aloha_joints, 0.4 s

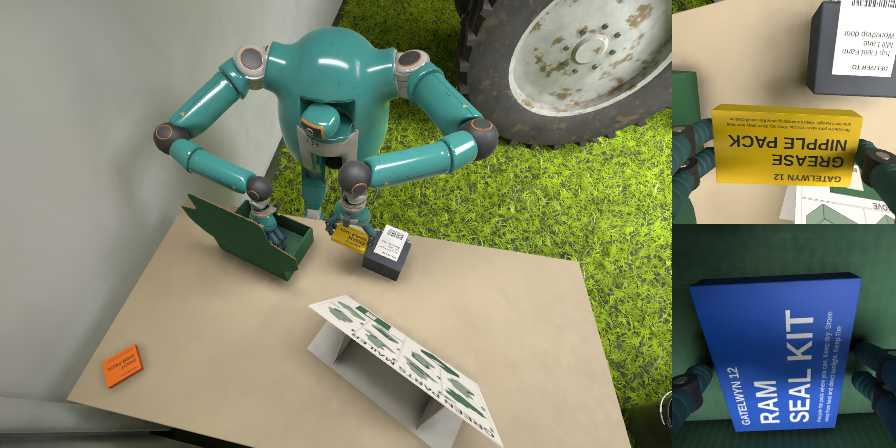R joints 64 54 -74 114 56 -81 7, 419 -179 22, 21 -7 -98, 35 94 0, 104, tips 0 -62 145, 12 59 146, -12 59 147. L joints 92 49 -73 98 93 -89 -42, 461 108 192, 0 0 -100, 34 94 0, 95, tips 0 58 146, 12 -55 147, -12 -55 147. Torso joints 483. Base. Camera 900 121 898, -56 -7 -83, -12 99 0
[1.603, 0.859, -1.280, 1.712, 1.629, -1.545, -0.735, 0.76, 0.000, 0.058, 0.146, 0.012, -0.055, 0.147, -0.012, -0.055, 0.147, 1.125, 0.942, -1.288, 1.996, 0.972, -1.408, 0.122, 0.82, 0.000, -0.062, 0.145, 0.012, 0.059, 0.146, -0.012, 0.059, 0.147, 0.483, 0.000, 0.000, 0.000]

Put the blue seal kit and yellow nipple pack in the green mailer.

[1.603, 0.859, -1.280, 1.712, 1.629, -1.545, -0.734, 0.64, 0.000, 0.051, 0.147, 0.012, -0.050, 0.147, -0.012, -0.049, 0.147, 1.139, 0.953, -1.276, 2.016, 0.993, -1.426, 0.126, 0.85, 0.000, -0.062, 0.145, 0.012, 0.061, 0.146, -0.012, 0.061, 0.146, 0.483, 0.000, 0.000, 0.000]
